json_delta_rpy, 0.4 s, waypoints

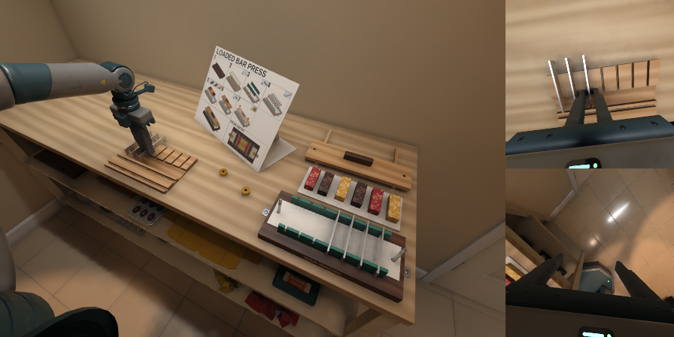R 431 -490 126, 0 0 -100, -87 -49 0, 128. L 612 556 31, 0 0 -100, -18 -98 0, 20. Base. Camera 132 23 563, 67 20 -72, 29 -96 0

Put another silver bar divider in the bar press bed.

{"right": {"position": {"x": 0.2, "y": 0.1, "z": 0.0}, "rotation": {"roll": 0.1, "pitch": 0.0, "yaw": 0.0}}, "left": {"position": {"x": 0.1, "y": -0.3, "z": 0.1}, "rotation": {"roll": 0.0, "pitch": 0.1, "yaw": 0.0}, "grip": 0.00}, "base": {"forward": 0.1, "left": 0.0, "turn_left": 0.0}}
